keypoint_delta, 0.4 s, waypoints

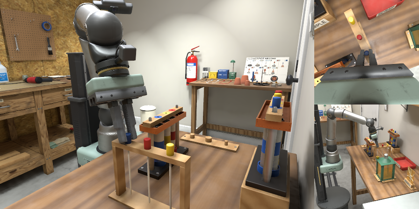R -65 158 385, 20 94 -26, -79 0 -61, 12. Camera 312, -1 24 97, 100 2 0

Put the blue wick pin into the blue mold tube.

R500484499490500494510500510
